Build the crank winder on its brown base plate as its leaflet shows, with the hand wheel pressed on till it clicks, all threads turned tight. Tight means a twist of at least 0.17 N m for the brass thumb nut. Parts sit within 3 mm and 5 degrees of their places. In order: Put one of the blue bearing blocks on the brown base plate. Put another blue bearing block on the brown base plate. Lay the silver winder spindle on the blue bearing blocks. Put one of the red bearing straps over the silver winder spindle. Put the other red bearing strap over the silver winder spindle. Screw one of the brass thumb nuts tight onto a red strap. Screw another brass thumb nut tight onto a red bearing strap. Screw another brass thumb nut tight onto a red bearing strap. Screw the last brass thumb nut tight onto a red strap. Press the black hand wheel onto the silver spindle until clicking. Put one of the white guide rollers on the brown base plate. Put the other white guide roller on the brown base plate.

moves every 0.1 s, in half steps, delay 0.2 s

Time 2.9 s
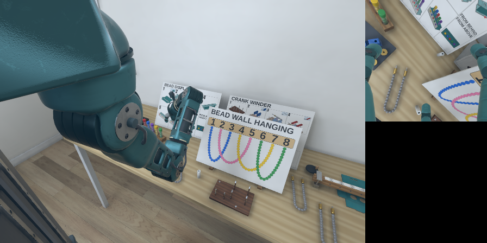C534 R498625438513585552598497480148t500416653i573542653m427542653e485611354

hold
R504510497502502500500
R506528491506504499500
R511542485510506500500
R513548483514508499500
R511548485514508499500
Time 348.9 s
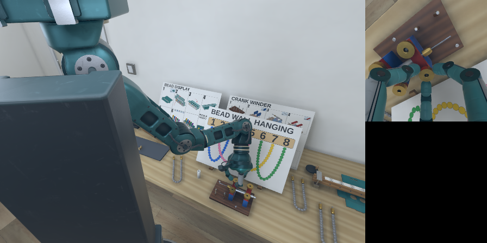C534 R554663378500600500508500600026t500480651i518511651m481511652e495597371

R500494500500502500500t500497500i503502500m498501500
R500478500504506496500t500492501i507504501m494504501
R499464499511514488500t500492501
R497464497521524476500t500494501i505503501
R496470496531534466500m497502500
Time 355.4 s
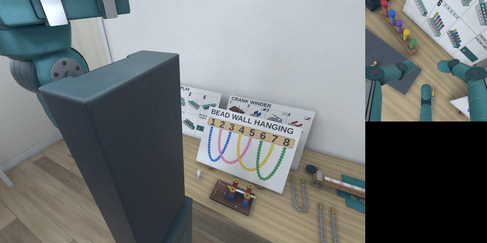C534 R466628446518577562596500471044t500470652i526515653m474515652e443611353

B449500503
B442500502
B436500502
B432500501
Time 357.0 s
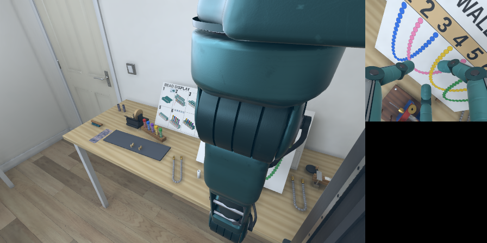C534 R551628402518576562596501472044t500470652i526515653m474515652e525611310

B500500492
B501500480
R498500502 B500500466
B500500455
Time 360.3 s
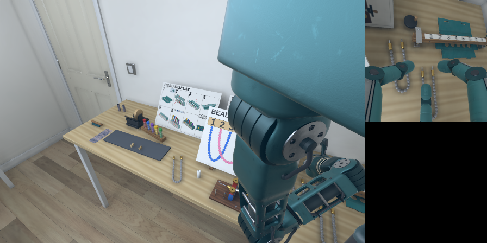C534 R627640361555577533551500414044t500470652i526515653m474515652e546621309

R500540500e500542500
R500540500e500542500
R500536500e503542501
R500524500e506536501
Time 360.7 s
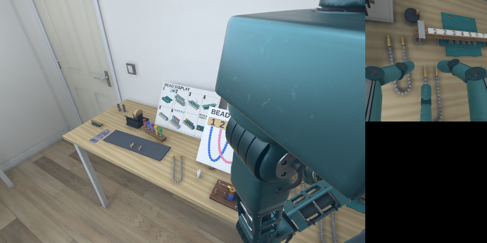C534 R627649361555577533551500414044t500470652i526515653m474515652e546630309

hold
hold
hold
R498502501
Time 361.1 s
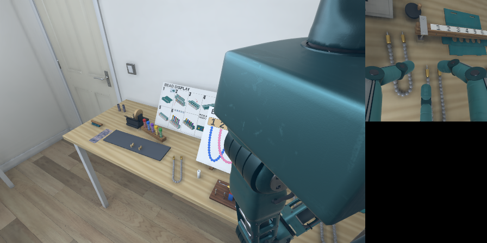C534 R627653361555577533551500414044t500470652i526515653m474515652e547637309

hold
R504494507503504505500t500495500i505503500m495503500
R517478523510510512500t500489500i510506500m491505500
R532466539518516522500t500486500i513507500m488507500
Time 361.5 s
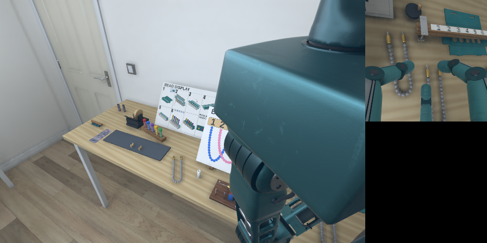C534 R627653361555577533551500414044t500470652i526515653m474515652e547636309

R540462553526524531500
R546468558531530537500
R548478562532532539500
R547496563533532538500
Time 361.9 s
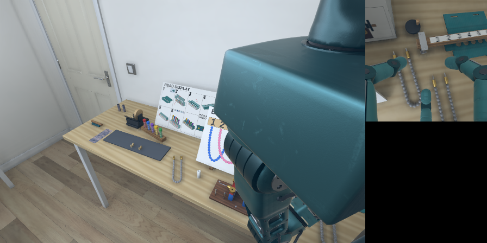C534 R634646370546580537536522409071t500456652i538522653m462522652e556634313

R546514561534532540500
R542530556534532540500
R539544551532532536500
R535554544530528533500
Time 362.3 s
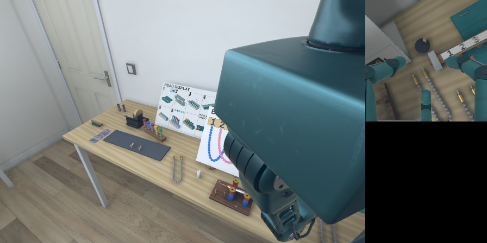C534 R643646383532582548504549413074t500455652i539523653m461522652e566630318

R529554539524524527500
R519546530516518518500
R512536523508510509500
R507524515504504502500
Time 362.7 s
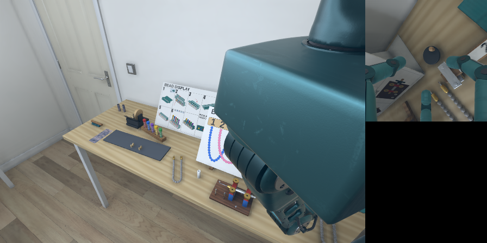C534 R650656393523578558476563426074t500455652i539523653m461522652e571627321

R504510507
hold
hold
hold
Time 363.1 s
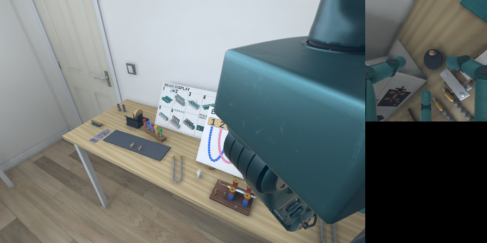C534 R652660395523577560472564429074t500455652i539523653m461522652e573626322

hold
hold
R499502498
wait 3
R504512510500502500500
R507524519
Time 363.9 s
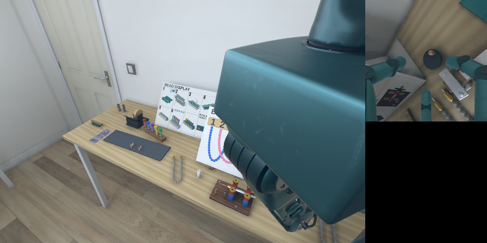C534 R652661395523577560472564428074t500455652i539523653m461522652e572626322

R512530526500502500500
R513532528500504500500
R513534528
R510534527501504497500
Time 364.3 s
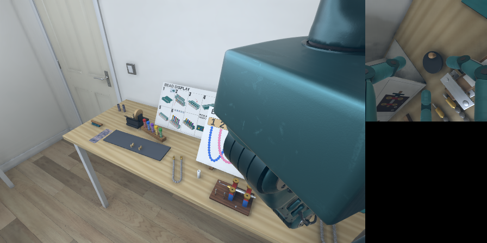C534 R653665398523577560471564429074t500455652i539523653m461522652e575624324

R510530524
R508526521
R508520516
R505514511
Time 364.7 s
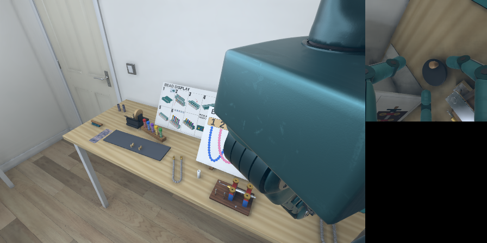C534 R655672404526576559470565430074t500455652i539523653m461522652e579620329

R503508505
hold
R499500498
Rt500502500i497499500m502499500
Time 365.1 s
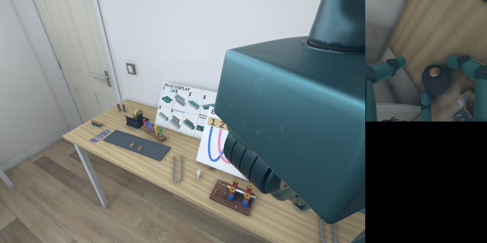C534 R657675407526576559470565430074t500455652i539523653m461522652e583616332

Rt500505500i496497500m504498500
hold
Rt500505500i496497500m504498500
Rt500504500i495497500m504498500
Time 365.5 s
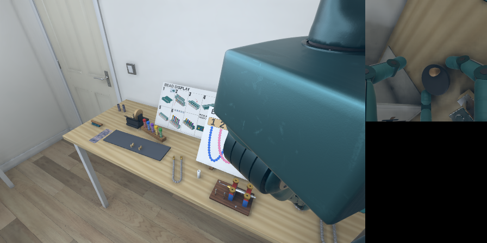C534 R657675406526576559470565430072t500456652i538522653m462522652e583616332

Rt500505500m504498500
Rt500504500i495497500m504498500
Rt500504500i499500500m501500500
Rt500504501
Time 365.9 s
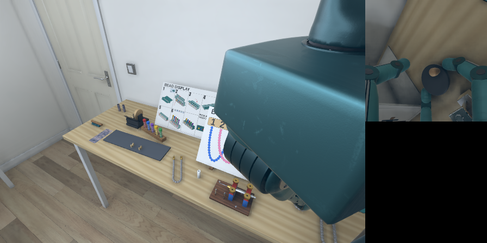C534 R657675406526576559470565430059t500462652i533519653m466519653e583616332

Rt500504500
Rt500505500
Rt500506500
Rt500505500
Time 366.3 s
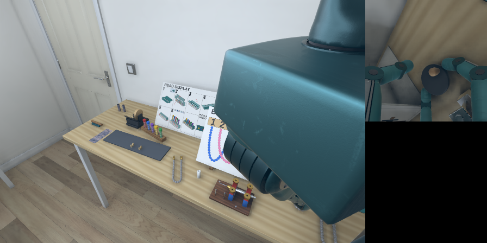C534 R657675406526576559470565430056t500468653i533519653m466519653e583616332

Rt500505500
Rt500505500
Rt500505500
Rt500505500
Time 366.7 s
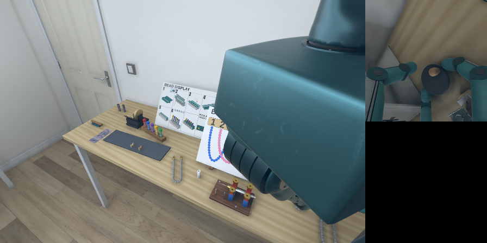C534 R657675406526576559470565430051t500475652i533519653m466519653e583616332

Rt500505500
Rt500505500
Rt500505500
Rt500505500
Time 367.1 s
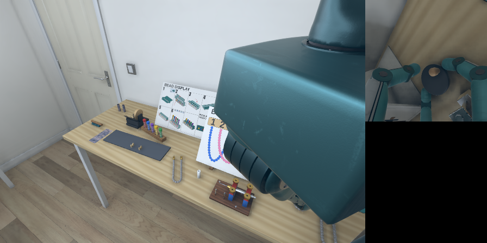C534 R657675406526576559470565430047t500481653i533519653m466519653e583616332

Rt500505500
Rt500505500
Rt500505500
Rt500505500
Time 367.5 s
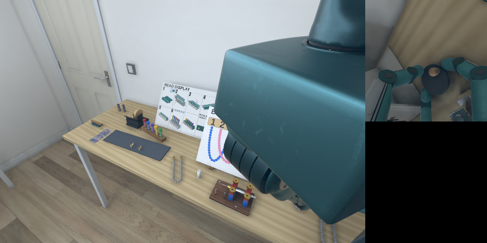C534 R657675406526576559470565430043t500487653i533519653m466519653e583616332

Rt500505500
Rt500501499i498499499m502499499
Rt500504497i492495498m508496498
Rt500508494i485491495m515491495
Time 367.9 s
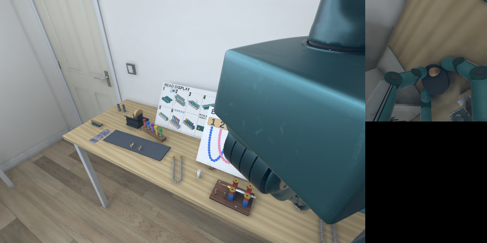C534 R657675406526576559470565430040t500492653i533519653m466519653e583616332

Rt500513492i478487492m522488492
Ri479488491
Rm521488492
Rt500501499i479488491
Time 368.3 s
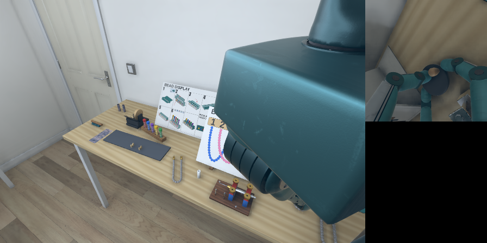C534 R657675406526576559470565430033t500503646i530518652m468518652e583616332

Rt500501499
Rt500503498i480488492
hold
hold
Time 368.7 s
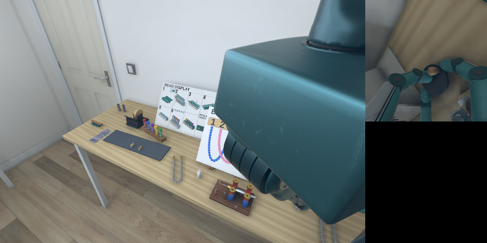C534 R657675406526576559470565430033t500502646i530517652m468518652e583616332

R504472500497498495500
R513446499495494484500
R529432494491488468500
R542434488485484453500
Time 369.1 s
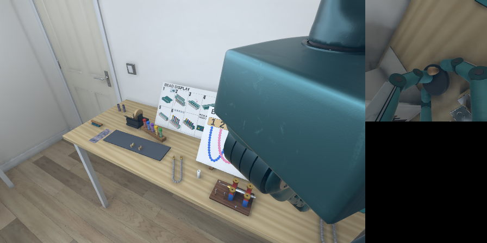C534 R657671406527576559473564429033t500503646i530517652m468518652e582617331

R549432488481482443500
R550434490482480441500
R546432490484480441500
R543428490484480441500t500504497
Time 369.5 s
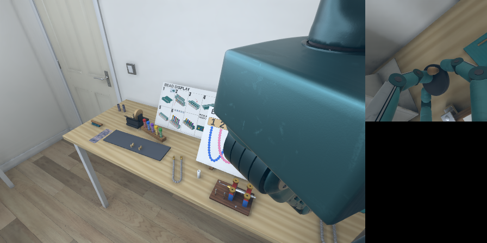C534 R667657404546570554503560420033t500503647i530517652m468518652e582618330

R539426490482482441500
R537424491482482441500
R531428490483482442500
R526432488483484442500
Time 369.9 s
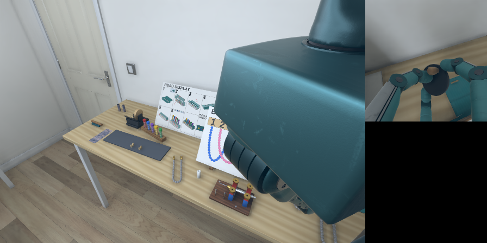C534 R676642402565553554537540416033t500503646i530517652m468518652e584616329

R519436488482484441500
R511440488480484442500
R503446486480482442500
R498452485478482443500
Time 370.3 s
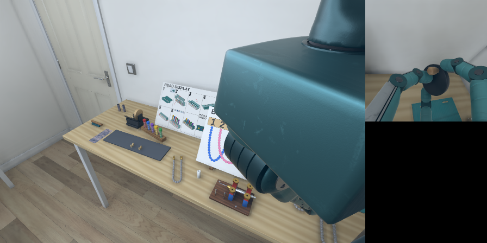C534 R681627400576530557558508419033t500503646i530517652m468518652e586615327

R491458486478482443500
R487462487478482443500
R480470487478482443500
R475476487478482443500
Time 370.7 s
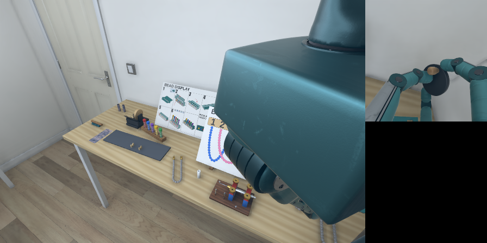C534 R680617397576507565563469429033t500503646i530517652m468518652e586616325

R469480489477480444500
R465484486477478444500
R460492485477478444500
R457498487475476445500
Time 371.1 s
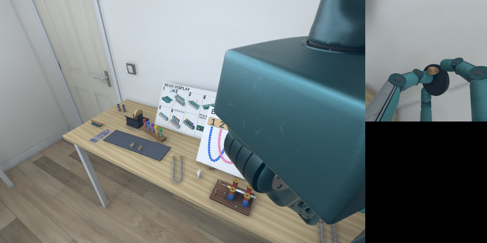C534 R675611395565490575552434445033t500503646i530517652m468518652e584618322

R451504486476476447500
R448508485476474447500
R444516483474472448500
R442522480473472449500
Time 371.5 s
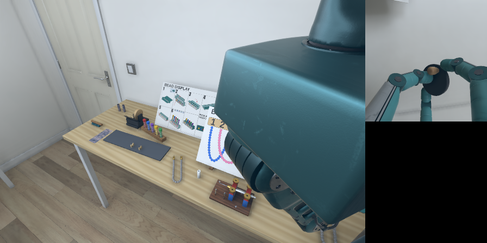C534 R666611392548482586532412464033t500503646i530517652m468518652e582621319

R440528476474470450500
R436536474474468450500
R435544468472466452500
R430554464473466453500
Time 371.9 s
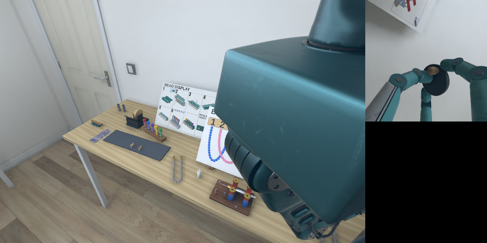C534 R651616388520488597497401489033t500503646i530517652m468518652e578624316

R427562459472464456500
R424570454472464459500
R422572452472462463500
R421576450474464467500
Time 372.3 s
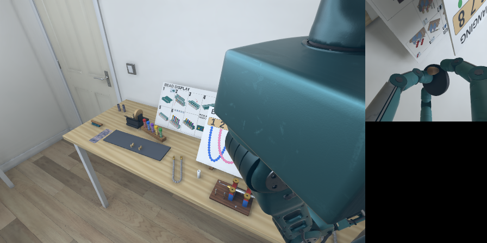C534 R636629380494507600466406504033t500503646i530517652m468518652e572628312

R422576447476464470500
R421576446476464473500
R422570443478464476500
R423568442477464479500
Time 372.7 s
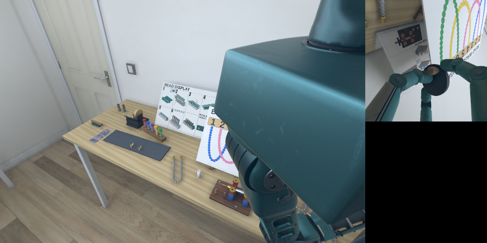C534 R618645369472529592443418509033t500503646i530517652m468518652e563632309

R427560444478466481500
R432552448482468483500
R438542458487472487500
R443534470489476490500
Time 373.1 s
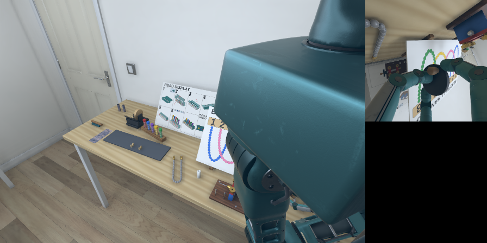C534 R602660357457548577430429505033t500503646i530517652m468518652e552636307

R452520488491484494500
R459510502
R470504509
R480500510500498500500i480489492
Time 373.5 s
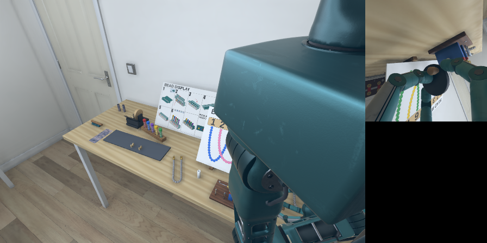C534 R591666351450556566425434499033t500503646i530517652m468518652e543637306

R490498506
hold
R500500500
hold
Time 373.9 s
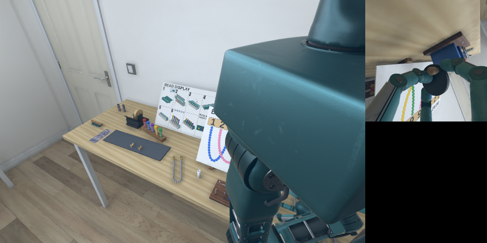C534 R587666353450556566425434499033t500503646i530517652m468518652e539638306

R498504501
R493516504503500498500
R486530509508500495500
R480534510511500495500
R479528511510500496500
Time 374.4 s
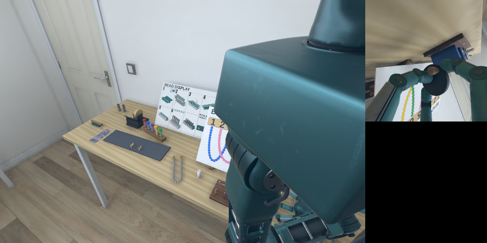C534 R587667353450556566424434498033t500503646i530517652m468518652e538638306

R479516511507500496500
R480506510
R488502507
hold
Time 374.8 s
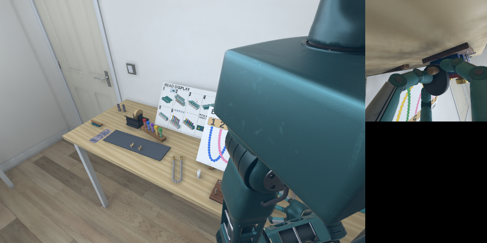C534 R582673356452553570422437493033t500503646i530517652m468518652e532638305

R500500500i480489492m521487492
Ri480489492
Ri480489492
R497498502501502502500i480489492
R492496505i480489492
R490496506i480489492
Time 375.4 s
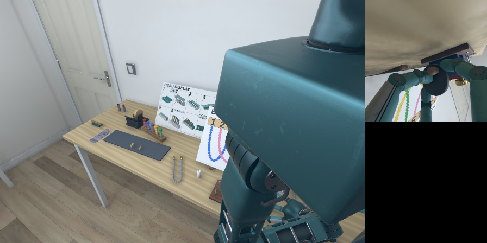C534 R581673357452553570422438493033t500503646i530517652m468518652e530638305

R490498504i480489492
R492500503i480489492
R493500504i480489492
R493500504i480489492
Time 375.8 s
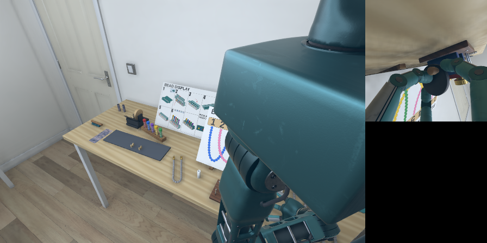C534 R579673358452552570422437494033t500503646i530517652m468518652e528638304

R493500504i480489492m521487492
R495500503m521487492
R493500504m521487492
R492500505m521487492
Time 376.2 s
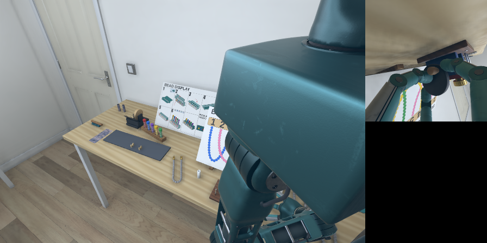C534 R578673358452552570422437494033t500503646i530517652m468518652e527638304

R489500505501500502500m521487492
R487500506m521487492
R485500507m521487492
R482500509m520487492
